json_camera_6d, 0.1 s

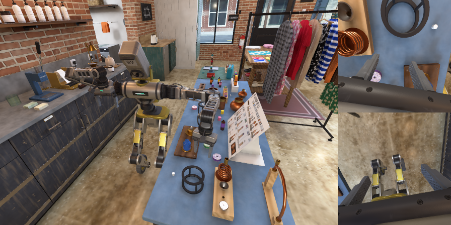R -380 -47 1022, 4 86 51, -97 -8 21, 110. L 173 206 846, -2 90 43, -85 -24 48, 66. Base. Camera 751, -4 -86 -51
{"right": {"position": [-0.380, -0.047, 1.022], "rotation": [-0.220, 0.510, -0.831, -0.974, -0.078, 0.210], "gripper": 0.110}, "left": {"position": [0.173, 0.206, 0.846], "rotation": [-0.534, 0.352, -0.769, -0.846, -0.241, 0.476], "gripper": 0.066}, "base": [0.000, 0.000, 0.000]}

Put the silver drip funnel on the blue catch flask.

{"right": {"position": [-0.380, -0.047, 1.022], "rotation": [-0.220, 0.509, -0.832, -0.975, -0.078, 0.210], "gripper": 0.110}, "left": {"position": [0.172, 0.205, 0.847], "rotation": [-0.534, 0.351, -0.769, -0.846, -0.241, 0.477], "gripper": 0.066}, "base": [0.048, 0.000, 0.000]}
